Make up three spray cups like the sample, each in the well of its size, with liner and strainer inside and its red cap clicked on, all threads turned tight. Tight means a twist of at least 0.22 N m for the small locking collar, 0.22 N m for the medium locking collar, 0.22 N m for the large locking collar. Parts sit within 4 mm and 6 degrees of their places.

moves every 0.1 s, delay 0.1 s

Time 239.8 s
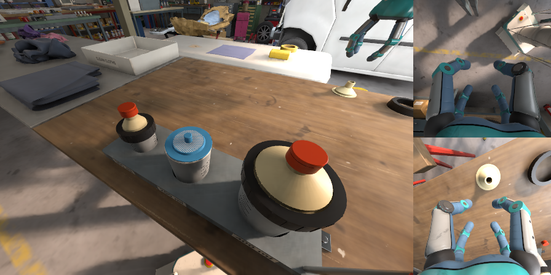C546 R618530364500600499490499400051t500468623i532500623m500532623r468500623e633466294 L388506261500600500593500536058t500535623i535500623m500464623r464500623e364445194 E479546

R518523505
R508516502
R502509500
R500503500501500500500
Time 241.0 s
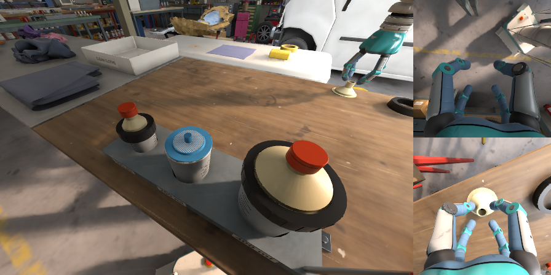C546 R627549367500600500490500400035t500476623i525500623m500525623r476500623e630476297 L388506261500600500593500536058t500535623i535500623m500464623r464500623e364445194 E479546

R500504499t500510500i489500500m500489500r510500500
Rt500503499i495500498m500495498r505500498
Rt500505497i491500495m500492496r509500495
Rt500508495i487500492m500488493r513500492
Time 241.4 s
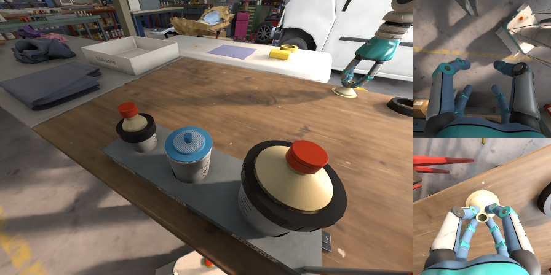C546 R627552367500600500490500400018t500485624i516500624m500517624r484500624e630478297 L388506261500600500593500536058t500535623i535500623m500464623r464500623e364445194 E479546

Ri488500494
R500498499t500507496r512500494
R500494499
R499489499
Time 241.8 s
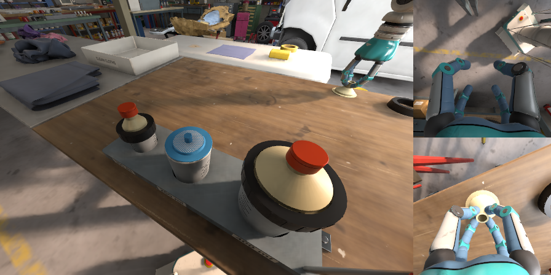C546 R627552367500600500490500400017t500486622i515500622m500516622r485500622e630478297 L388506261500600500593500536058t500535623i535500623m500464623r464500623e364445194 E479546

R492483495500497500500
R484479490500493500500
R474478483500491500500
R465479477500491500500
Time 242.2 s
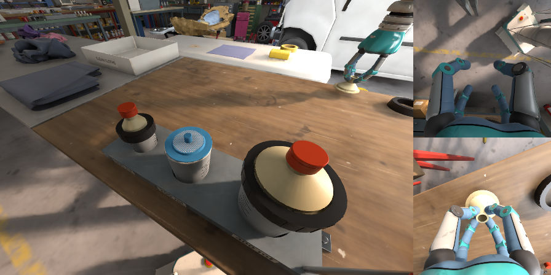C546 R623546365500600500495500400017t500486622i515500622m500516622r485500622e632474295 L388506261500600500593500536058t500535623i535500623m500464623r464500623e364445194 E479546

R457480473500491500500
R451481470500491500500
R449484468499491501500
R449485467499492501500
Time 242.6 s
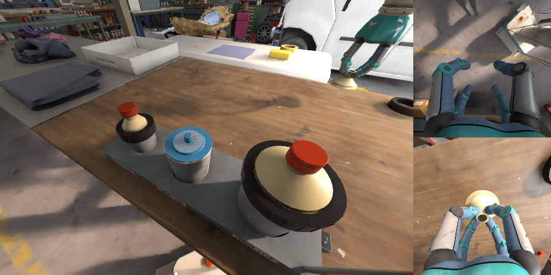C546 R606538354501600501509501400017t500486622i515500622m500516622r485500622e636466290 L388506261500600500593500536058t500535623i535500623m500464623r464500623e364445194 E479546

R449486467500492500500
R448487467500491500500
R448488468499491501500
R448488468499491501500
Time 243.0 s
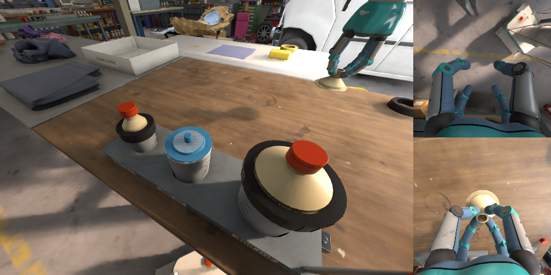C546 R586533342500600501519501402017t500486622i515500622m500516622r485500622e635464291 L388506261500600500593500536058t500535623i535500623m500464623r464500623e364445194 E479546

R448489467499491500500
R448490467500491500500
R448490467500492500500
R449490468500492500500
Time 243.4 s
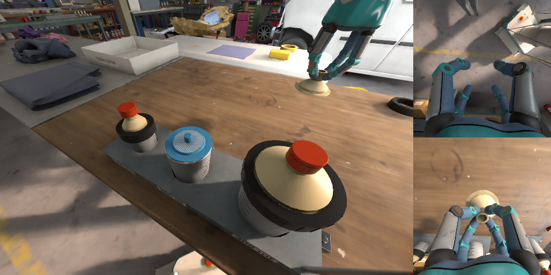C546 R561528326500600500534500406017t500486622i515500622m500516622r485500622e629471300 L388506261500600500593500536058t500535623i535500623m500464623r464500623e364445194 E479546

R449490467499491500500
R448490467499491501500e451516531
R448491467499491501500e445513529
R448492467500492500500e439502528
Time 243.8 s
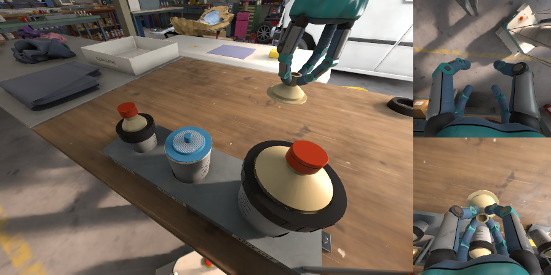C546 R539524313500600500546500411017t500486622i515500622m500516622r485500622e611480313 L388506261500600500593500536058t500535623i535500623m500464623r464500623e364445194 E479546

R448492467500492500500e436495525
R447492467499491500500e434488520
R447494466499491501500e433491513
R450496468500492501500
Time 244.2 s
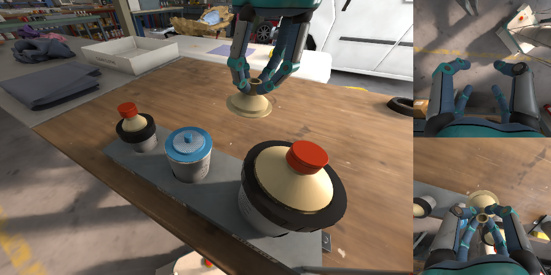C546 R516521299500600500557500418017t500486622i515500622m500516622r485500622e584478324 L388507261500600500593500536058t500535623i535500623m500464623r464500623e364445194 E479546

R456501471500492500500
R464504477500491500500
R478509486500491501500
R491511493500492501500
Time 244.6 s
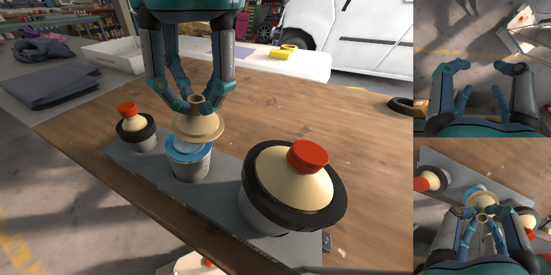C546 R497522287501600500567500426017t500486622i515500622m500516622r485500622e559478324 L388506261500600500593500536058t500535623i535500623m500464623r464500623e364445194 E479546

R498509498500495500500
R500504499r511499495
R500501499
hold
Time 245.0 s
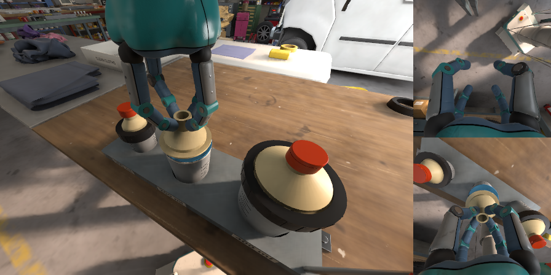C546 R495526286500600500572500431017t500486622i515500622m500516622r485500622e556480323 L388506261500600500593500536058t500535623i535500623m500464623r464500623e364445194 E479546

hold
hold
R501499501
R501501502
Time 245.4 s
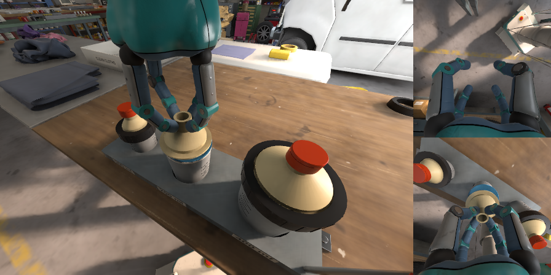C546 R495526285500600500572500431017t500486622i515500622m500516622r485500623e556480323 L388506261500600500593500536058t500535623i535500623m500464623r464500623e364445194 E479546

R501502503
R501502504
R501502503
R501503501
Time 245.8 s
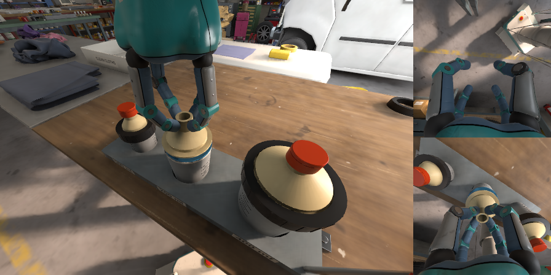C546 R495527287500600500572500431017t500486622i515500622m500516622r485500623e557481323 L388506261500600500593500536058t500535623i535500623m500464623r464500623e364445194 E479546

R501504500
R500503500
R500503499
R500503499
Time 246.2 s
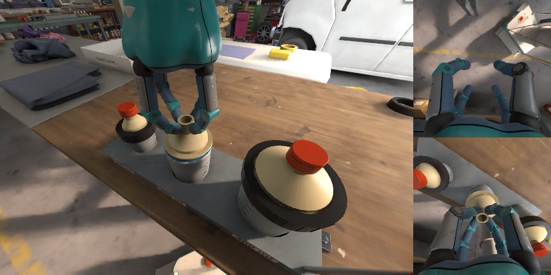C546 R495529287500600500572500431017t500486622i515500622m500516622r485500623e558482323 L388506261500600500593500536058t500535623i535500623m500464623r464500623e364445194 E479546

R501503499
R500503499
R500499499
Rt500506497i489499494r511499494
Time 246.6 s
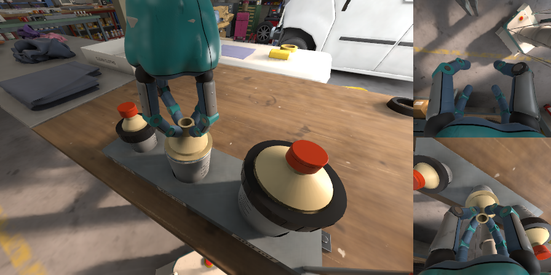C546 R495530287500600500572500431016t500486622i515500622m500516622r485500622e558483323 L388506261500600500593500536058t500535623i535500623m500464623r464500623e364445194 E479546

Ri489499494r511499494
Ri489499494r511499494
Ri489499495r511499495
Ri489499495r511499495
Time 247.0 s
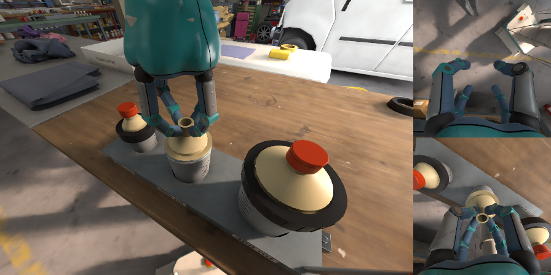C546 R495530287500600500572500431017t500486622i515500622m500516622r485500622e558482323 L388506261500600500593500536058t500535623i535500623m500464623r464500623e364445194 E479546

Ri490499495m500490495r510499495
Rt500503499i495499498m500495498r505499498
R501498500t500499500i501500500m500501500r499500500
Rt500498500i502500500m500502500r498500500
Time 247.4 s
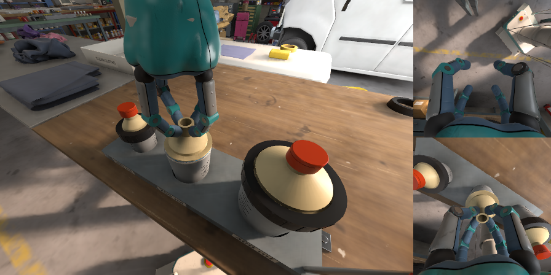C546 R495530287500600500572500431017t500486622i515500622m500516622r485500622e558482323 L388506261500600500593500536058t500535623i535500623m500464623r464500623e364445194 E479546

R500498499t500497500i503500500m500503500r497500500
R500495499t500496500i504500500m500503500r496500500
R500491499t500490500i510500500m500509500r490500500
R505485502500497500500t500482501i518500501m500518501r482500501
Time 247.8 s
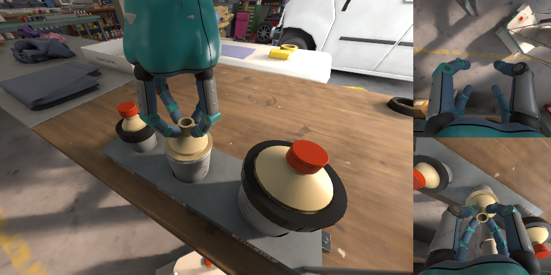C546 R495529287500600500572500431023t500482622i518500622m500519622r482500622e558482323 L388506261500600500593500536058t500535623i535500623m500464623r464500623e364445194 E479546

R513480506500493500500t500476501i524500501m500525501r476500501
R529480514500490500500t500473500i528500500m500528500r472500500
R546483522500489500500t500472500i529500500m500529500r471500500
R557489526500489500500t500480500i522500500m500521500r478500500
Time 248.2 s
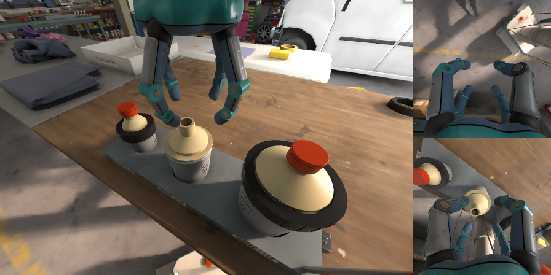C546 R501522291500600500578500438071t500457623i541500624m500542624r459500624e565477325 L388506261500600500593500536058t500535623i535500623m500464623r464500623e364445194 E479546

R560495527500489500500i513500499r487500499
R560499527500490500500m500505499
R561501527501490500500
R561503526501489500500
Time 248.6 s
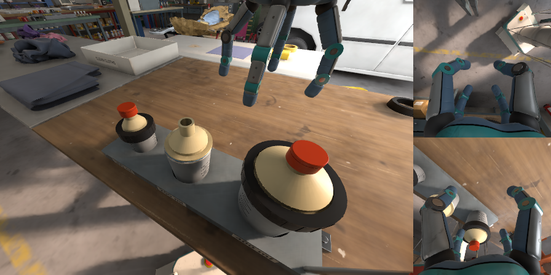C546 R526520302500600499587500451111t500438624i562500623m500562624r438500623e596473321 L388506261500600500593500536058t500535623i535500623m500464623r464500623e364445194 E479546

R561504524500489499500
R561504524500489499500
R562505524501489500500
R563506524501489500500t500499500
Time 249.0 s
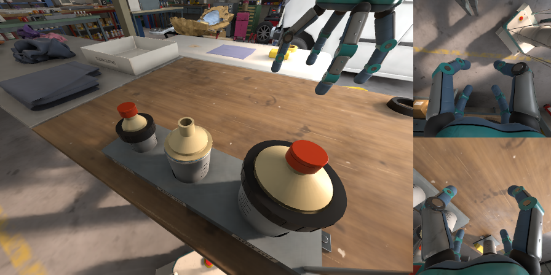C546 R552522313500600499594500465112t500438624i563500623m500563623r437500623e624464305 L388506261500600500593500536058t500535623i535500623m500464623r464500623e364445194 E479546

R562506522500489499500
R562507522500489499500
R562508521501489500500
R563508520501489500500
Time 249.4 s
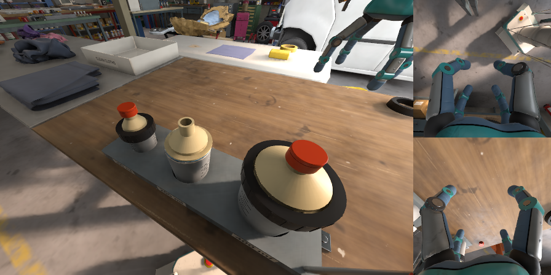C546 R575525321500600499598500478113t500437623i563500623m500563623r437500623e637451286 L388506261500600500593500536058t500535623i535500623m500464623r464500623e364445194 E479546

R563508519500489500500
R562508518500489500500
R562509517501489499500
R563510516501489499500
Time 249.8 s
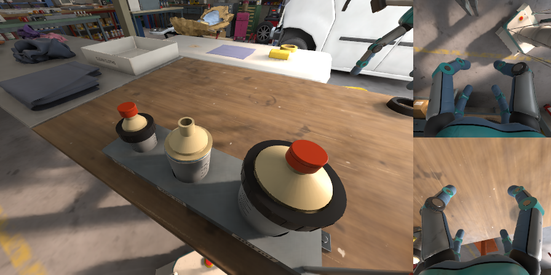C546 R605529331499600499600501495113t500436623i563500623m500563623r437500623e639442276 L388506261500600500593500536058t500535623i535500623m500464623r464500623e364445194 E479546

R564511515500489500500
R563512514500489500500
R562513513500489499500
R559514512501488499500
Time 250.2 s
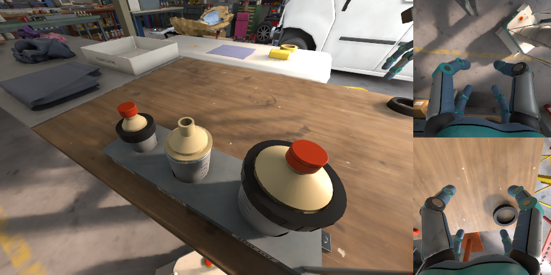C546 R632535337499600499599501511113t500436623i563500623m500563623r437500623e640443276 L388506261500600500593500536058t500535623i535500623m500464623r464500623e364445194 E479546

R553514510501489499500
R542516507500489499500
R530517505500489499500
R516514503500492500500e498514508
